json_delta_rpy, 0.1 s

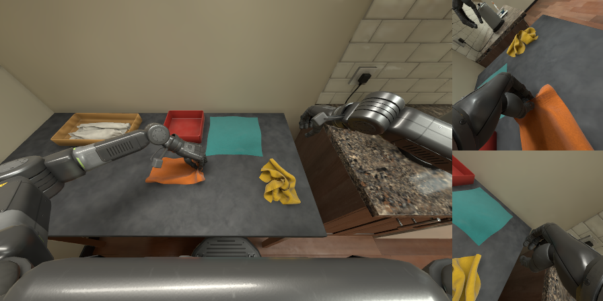R 455 -288 203, 14 2 -99, 98 13 14, 22, tips 15 29 124, 21 65 125, 4 65 125, -13 65 122, -28 67 109. L 400 117 37, 0 -5 -100, 0 100 -5, 0, tips 15 -37 124, 21 -51 126, 2 -50 125, -13 -47 122, -28 -49 110. Base. Head 0 53. Camera 68 -1 593, 60 0 -80, 0 -100 0

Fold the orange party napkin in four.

{"right": {"grip": 0.23}, "left": {"position": {"x": 0.0, "y": 0.0, "z": 4.9}, "rotation": {"roll": -2.0, "pitch": 0.0, "yaw": 0.0}}}
